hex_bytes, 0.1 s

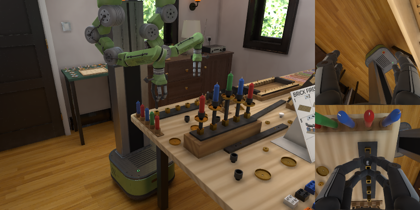R 2 481 1209, 0 100 1, -50 -1 87, 6, tips 18 -10 146, 18 12 146, -18 5 145, -18 -5 145. L 295 471 1722, 0 100 0, -13 0 -99, 126, tips 18 74 147, 18 -74 147, -18 -74 147, -18 74 147. Base. Camera 599, -1 40 92, 100 2 0

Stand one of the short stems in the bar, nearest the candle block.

800803810800800800FFF800800800800800800800800800800800800800800800800800800000800800800800800800800800800800800800800800800
